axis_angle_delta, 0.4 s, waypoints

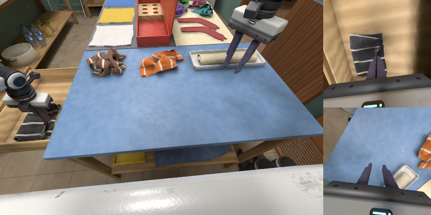R 514 -298 937, 0 0 -100, 86 51 0, 40. L 495 509 706, 0 24 -97, 4 -97 -24, 3. Base. Head -5 56. Camera 141 -6 1253, 56 -5 -83, -9 -100 0

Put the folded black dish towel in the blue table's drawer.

right position: 0.0 0.0 0.0
left position: 0.0 -0.3 0.0; rotation: -1.00 0.09 -0.02 1.2; gripper: 1.3
base: 0.0 0.0 0.0
